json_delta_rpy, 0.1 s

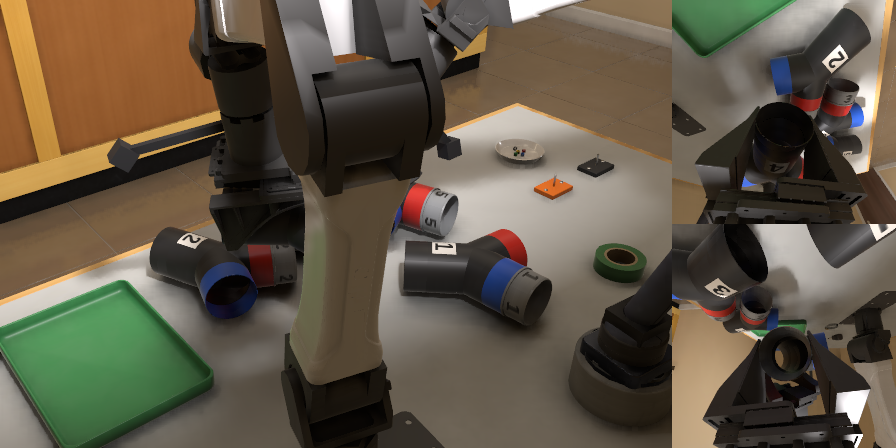R 302 131 126, -1 68 -73, -98 -16 -14, 58. L 324 275 126, 5 -16 -99, 86 -49 13, 61. Camera -314 537 545, 72 -45 -53, -53 -85 0

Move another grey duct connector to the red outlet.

{"right": {"position": {"x": 0.1, "y": 0.2, "z": 0.3}, "grip": 1.00}, "left": {"grip": 0.68}}
